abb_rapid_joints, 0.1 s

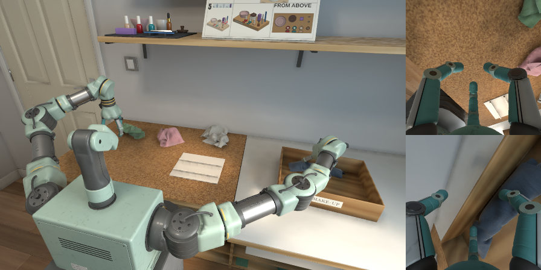R joints 97 59 -85 35 -96 62 -41, 673 -672 72, 76 -7 -65, -64 5 -76, 104, tips 0 -60 146, 52 30 147, -52 30 147. L joints 121 46 -96 88 -119 130 -2, 510 295 150, 9 0 -100, 100 4 9, 44, tips 0 30 146, 26 -15 147, -26 -15 147. Torso joints 129. Base. Camera -332 -365 666, 85 22 -47, 25 -97 1
T_ROB_R: MoveAbsJ [97.4,59.1,-84.6,35.4,-96.0,61.9,-40.7], vmax, fine, tool0;
T_ROB_R: g_MoveTo 103.7;
T_ROB_R: Set_thumb [0.0,-60.1,146.4];
T_ROB_R: Set_index [51.9,29.8,146.6];
T_ROB_R: Set_middle [-51.7,29.6,146.6];
T_ROB_L: MoveAbsJ [121.5,46.0,-96.1,87.7,-118.9,129.8,-1.9], vmax, fine, tool0;
T_ROB_L: g_MoveTo 43.6;
T_ROB_L: Set_thumb [0.0,30.1,146.4];
T_ROB_L: Set_index [25.6,-14.8,146.7];
T_ROB_L: Set_middle [-25.8,-14.8,146.8];
Set_torso [128.9];
Set_base [0.0,0.0,0.0];

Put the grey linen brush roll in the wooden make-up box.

T_ROB_R: MoveAbsJ [96.6,59.4,-84.4,35.9,-95.7,61.2,-40.4], vmax, fine, tool0;
T_ROB_R: Set_thumb [0.0,-60.3,146.3];
T_ROB_R: Set_index [52.2,29.5,146.3];
T_ROB_R: Set_middle [-52.4,29.7,146.4];
T_ROB_L: g_MoveTo 43.9;
T_ROB_L: Set_thumb [0.0,30.5,147.2];
T_ROB_L: Set_index [25.8,-14.8,146.7];
T_ROB_L: Set_middle [-26.3,-15.0,147.0];
Set_base [0.0,-0.2,0.0];
